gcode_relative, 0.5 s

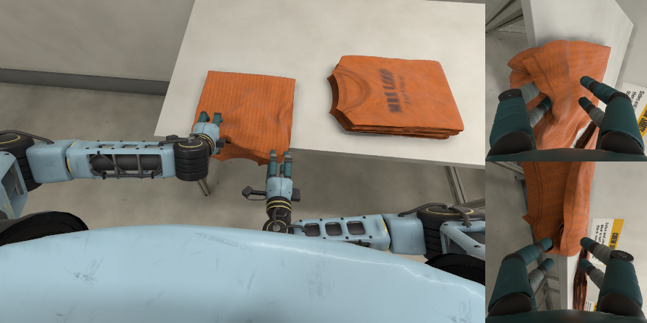R 376 -67 814, 95 1 -30, 30 0 95, 39, tips 18 -28 131, 19 28 131, -19 28 130, -19 -28 131. L 443 124 847, 74 0 -68, 68 0 74, 40, tips 19 28 131, 19 -28 131, -19 -28 131, -19 28 131. Base. Head 6 66. Camera 112 7 1392, 40 4 -91, 10 -99 0

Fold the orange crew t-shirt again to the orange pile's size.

T1 G91 G1 X3.1 Y5.7 Z0.2 A-0.3 B2.0 C-0.2 S39.8
T2 G91 G1 X-0.3 Y2.1 Z0.5 A0.0 B0.0 C0.0 S40.0
